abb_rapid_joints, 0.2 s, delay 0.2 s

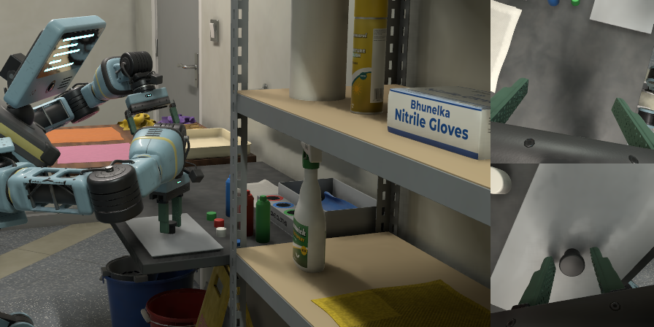R joints 136 56 -83 115 98 -99 106, 488 -261 30, 1 0 -100, -71 -71 -1, 47. L joints 140 34 -68 98 -77 90 161, 547 88 181, 18 -41 -90, -98 -8 -16, 110. Torso joints 202. Base. Camera 39 -1957 576, 34 91 -22, 94 -35 1
T_ROB_R: MoveAbsJ [135.6,55.8,-83.4,115.5,98.2,-98.9,105.5], vmax, fine, tool0;
T_ROB_R: g_MoveTo 46.6;
T_ROB_L: MoveAbsJ [140.4,34.3,-68.1,98.0,-76.6,89.8,161.1], vmax, fine, tool0;
T_ROB_L: g_MoveTo 110.0;
Set_torso [202.1];
Set_base [0.0,0.0,0.0];

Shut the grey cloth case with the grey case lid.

T_ROB_R: MoveAbsJ [135.1,55.9,-83.6,115.7,97.7,-98.4,105.6], vmax, fine, tool0;
